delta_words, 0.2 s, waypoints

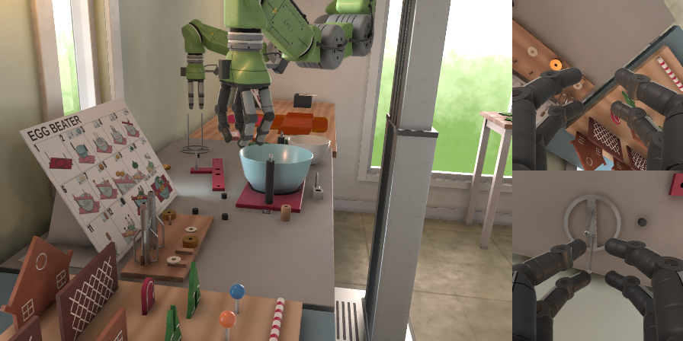R -213 272 1620, 1 100 1, 15 1 -99, 16, tips 18 -17 146, 18 15 146, -18 15 146, -18 -15 146. L -17 184 772, 0 100 0, 57 0 -82, 30, tips 19 23 146, 18 -23 146, -18 -22 146, -18 22 146. Base. Camera 1269, 1 31 95, 100 -3 0

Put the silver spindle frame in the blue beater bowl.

R left 7 down 5 away 12 tipaway 0 close 7t500504499i500494498m500494498r500506498 L right 1 near 1 tipaway 0 close 1t500500500i500500500m500500500r500500500 B500500500
